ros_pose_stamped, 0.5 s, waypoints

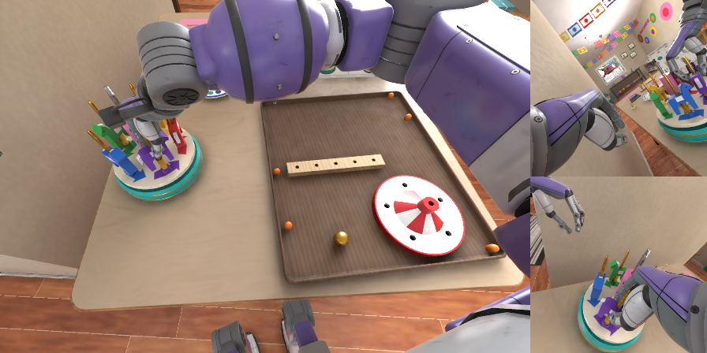R 497 109 870, -9 20 -98, 87 49 2, 15, tips 15 30 124, 21 61 125, 4 59 126, -13 57 122. L 519 362 908, 43 -24 -87, -76 42 -50, 10, tips 15 -34 125, 21 -60 126, 4 -59 125, -12 -60 122. Base. Head -18 59. Camera 174 -21 1205, 48 -16 -86, -31 -95 0
right_pose: {position: {x: 0.4967, y: 0.1085, z: 0.8699}, orientation: {x: -0.500, y: -0.859, z: -0.063, w: 0.091}}
right_gripper: {position: 0.0146}
right_thumb: {thumb_x: 0.0150, thumb_y: 0.0302, thumb_z: 0.1239}
right_index: {index_x: 0.0207, index_y: 0.0607, index_z: 0.1253}
right_middle: {middle_x: 0.0040, middle_y: 0.0589, middle_z: 0.1258}
right_ring: {ring_x: -0.0125, ring_y: 0.0568, ring_z: 0.1219}
left_pose: {position: {x: 0.5185, y: 0.3623, z: 0.9085}, orientation: {x: -0.488, y: 0.834, z: -0.222, w: 0.130}}
left_gripper: {position: 0.0102}
left_thumb: {thumb_x: 0.0147, thumb_y: -0.0342, thumb_z: 0.1245}
left_index: {index_x: 0.0210, index_y: -0.0595, index_z: 0.1257}
left_middle: {middle_x: 0.0041, middle_y: -0.0593, middle_z: 0.1250}
left_ring: {ring_x: -0.0124, ring_y: -0.0603, ring_z: 0.1217}
base: {forward: 0.0000, left: 0.0000, turn_left: 0.000}
head: {pan: -0.318, tilt: 1.036}

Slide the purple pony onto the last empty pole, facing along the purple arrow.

right_pose: {position: {x: 0.4967, y: 0.1086, z: 0.8583}, orientation: {x: -0.500, y: -0.859, z: -0.064, w: 0.091}}
right_gripper: {position: 0.0002}
right_thumb: {thumb_x: 0.0143, thumb_y: 0.0511, thumb_z: 0.1169}
right_index: {index_x: 0.0200, index_y: 0.0481, index_z: 0.1205}
right_middle: {middle_x: 0.0046, middle_y: 0.0522, middle_z: 0.1226}
right_ring: {ring_x: -0.0125, ring_y: 0.0534, ring_z: 0.1206}
left_pose: {position: {x: 0.5184, y: 0.3622, z: 0.9088}, orientation: {x: -0.488, y: 0.834, z: -0.222, w: 0.130}}
left_gripper: {position: 0.0105}
left_thumb: {thumb_x: 0.0146, thumb_y: -0.0339, thumb_z: 0.1243}
left_index: {index_x: 0.0210, index_y: -0.0597, index_z: 0.1257}
left_middle: {middle_x: 0.0041, middle_y: -0.0596, middle_z: 0.1250}
left_ring: {ring_x: -0.0125, ring_y: -0.0607, ring_z: 0.1218}
base: {forward: -0.0001, left: 0.0002, turn_left: 0.001}
